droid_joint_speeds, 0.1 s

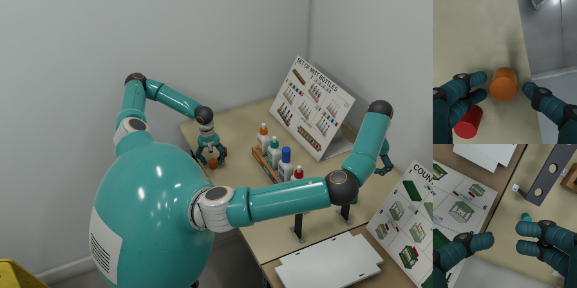R joints 108 71 -73 69 99 -100 -79, 586 -359 1033, 1 -1 -100, -21 98 -1, 22, tips 0 -20 129, 12 19 131, -12 19 130. L joints 83 80 -77 128 -101 72 -145, 389 244 818, 4 -3 -100, -83 56 -5, 42, tips 0 30 146, 12 -29 147, -12 -30 147. Torso joints 433. Base. Camera -435 -943 2078, 45 63 -63, 77 -63 -8

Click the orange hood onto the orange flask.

[0.00, 0.00, 0.00, 0.00, 0.00, 0.00, 0.00, 0.82, 0.000, 0.000, 0.000, 0.000, 0.000, 0.000, 0.000, 0.000, 0.000, -0.03, -0.02, -0.02, -0.02, -0.05, -0.02, 0.01, 0.74, 0.000, -0.016, 0.000, 0.000, 0.016, 0.000, 0.000, 0.015, 0.000, 0.000, 0.000, 0.000, 0.00]
